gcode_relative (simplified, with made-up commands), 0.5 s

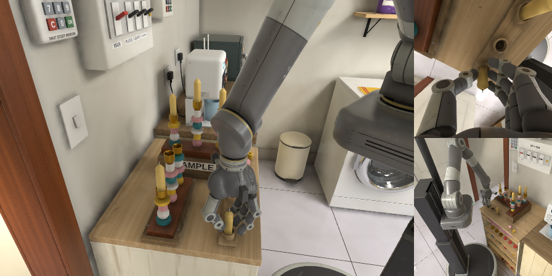R 268 366 60, -1 0 -100, -35 -94 0, 18, tips 0 -22 176, 30 19 178, 0 20 178, -30 19 178. Base. Camera -44 728 564, 65 -59 -48, -66 -75 2

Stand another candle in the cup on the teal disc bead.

G91 G1 X0.0 Y0.2 Z7.6 A0.0 B0.0 C0.0 S1.3
M100 (thumb) 0.0 4.1 -1.1
M100 (index) 0.0 -3.2 0.1
M100 (middle) 0.0 -4.3 -1.0
M100 (ring) 0.0 -2.5 -0.2
